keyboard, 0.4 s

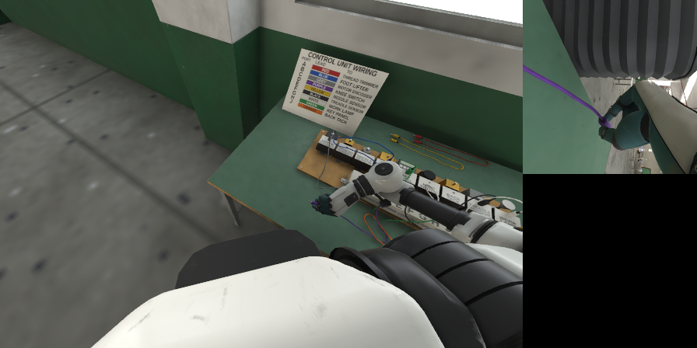R 200 583 229, -60 72 34, -54 -5 -84, 2, tips 15 35 125, 16 59 126, 7 45 64, -10 43 56, -21 42 51. Base. Head -12 57. Camera 689, 0 86 52, 100 0 0

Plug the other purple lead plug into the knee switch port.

> a7 r48 k4 q5 j1 x2 thumb 1 6 -3 index 1 -5 -3 middle 0 0 -1
